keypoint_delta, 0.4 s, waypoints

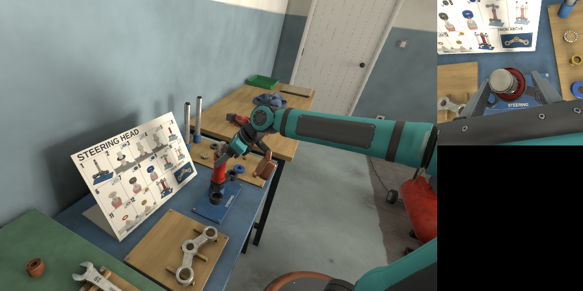R 58 455 661, -54 82 18, 31 0 95, 72. Camera 642, 6 52 85, 99 -11 0

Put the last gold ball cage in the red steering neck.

R540481495499501500500501500
